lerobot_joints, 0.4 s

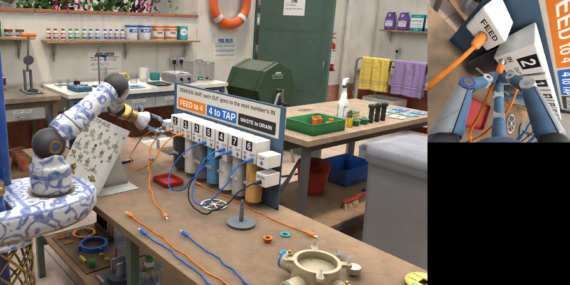R joints -5 54 51 90 64 -71 -6, 688 259 215, 86 -22 -46, 2 -89 46, 2, tips 0 -11 147, 6 3 145, -7 5 148. Torso joints 516. Base. Camera -475 -1553 741, 61 75 -26, 78 -62 4
{"j1.pos": -4.6, "j2.pos": 54.3, "j3.pos": 50.9, "j4.pos": 89.8, "j5.pos": 64.2, "j6.pos": -70.9, "j7.pos": -5.6, "grip.pos": 1, "thumb_x.pos": 0.0, "thumb_y.pos": -10.8, "thumb_z.pos": 146.6, "index_x.pos": 6.4, "index_y.pos": 3.1, "index_z.pos": 145.1, "middle_x.pos": -7.3, "middle_y.pos": 4.9, "middle_z.pos": 148.1, "t1.pos": 516.3, "forward.pos": 0.0, "left.pos": 0.0, "turn_left.pos": 0.0}

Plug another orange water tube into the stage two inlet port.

{"j1.pos": -4.6, "j2.pos": 55.3, "j3.pos": 50.3, "j4.pos": 86.7, "j5.pos": 63.9, "j6.pos": -69.3, "j7.pos": -7.5, "grip.pos": 0, "thumb_x.pos": 0.0, "thumb_y.pos": -4.9, "thumb_z.pos": 143.8, "index_x.pos": 1.6, "index_y.pos": 1.2, "index_z.pos": 143.1, "middle_x.pos": 2.9, "middle_y.pos": -2.0, "middle_z.pos": 142.1, "t1.pos": 516.4, "forward.pos": 0.1, "left.pos": 0.0, "turn_left.pos": 0.0}
